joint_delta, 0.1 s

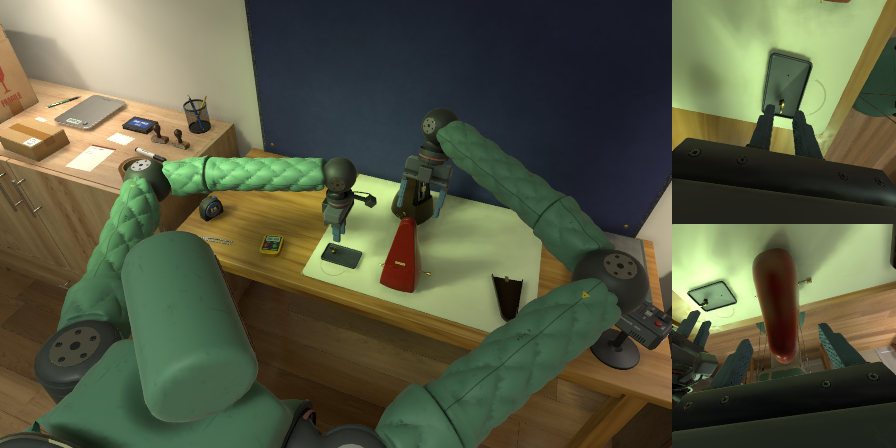R joints 104 40 -94 92 122 -106 59, 755 -179 233, -41 4 -91, -5 -100 -2, 85. L joints 88 32 -84 108 89 -95 -15, 721 24 96, 0 0 -100, -100 1 0, 24. Torso joints 493. Base. Camera -136 -300 999, 68 26 -69, 36 -93 0

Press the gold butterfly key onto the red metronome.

R522487466509514505476500 L500500500500500500500500 B500500500
